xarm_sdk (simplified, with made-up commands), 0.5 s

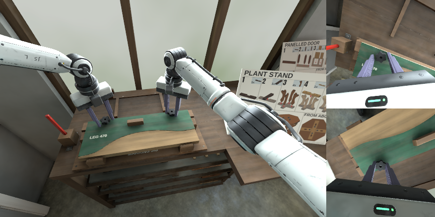R 576 10 87, 0 0 -100, 29 96 0, 35. L 498 300 88, 0 0 -100, 71 -70 0, 50. Base. Head 6 46. Camera 150 8 547, 69 7 -72, 10 -100 0
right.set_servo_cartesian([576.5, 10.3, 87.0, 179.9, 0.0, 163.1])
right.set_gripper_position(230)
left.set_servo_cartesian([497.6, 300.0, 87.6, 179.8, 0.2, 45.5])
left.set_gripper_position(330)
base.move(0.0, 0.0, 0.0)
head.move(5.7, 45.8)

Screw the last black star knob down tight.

right.set_servo_cartesian([576.2, 10.4, 87.2, 179.8, -0.1, 163.1])
right.set_gripper_position(164)
left.set_servo_cartesian([497.8, 299.9, 87.6, 179.8, 0.2, 99.6])
left.set_gripper_position(64)
base.move(0.0, 0.1, 0.0)
head.move(5.6, 45.8)
